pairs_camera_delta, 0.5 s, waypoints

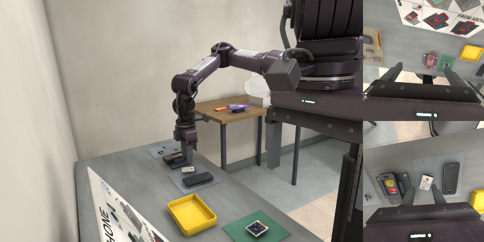R 23 140 904, 7 96 29, 38 24 -89, 43. L 176 74 307, 7 95 29, -52 -21 83, 110. Base. Camera 466, -7 -95 -29

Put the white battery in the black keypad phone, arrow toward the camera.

R: position x=+2 y=+2 z=-8 rotation rx=+1.6 ry=+19.9 rz=+5.9 | L: position x=+0 y=+0 z=-1 rotation rx=+0.1 ry=+0.0 rz=+0.1 | base forward=+0 left=+0 turn_left=+0.0
